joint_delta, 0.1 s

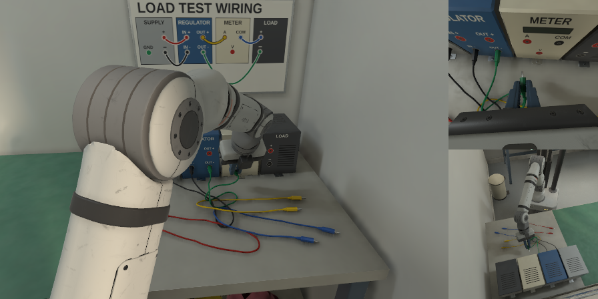R joints 3 25 89 26 45 -53, 706 31 76, 41 29 -87, 57 -82 0, 10. Torso joints 268. Base. Camera 54 -167 480, 84 30 -45, 34 -94 1

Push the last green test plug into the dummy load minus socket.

R535546440471491567490 B500500500
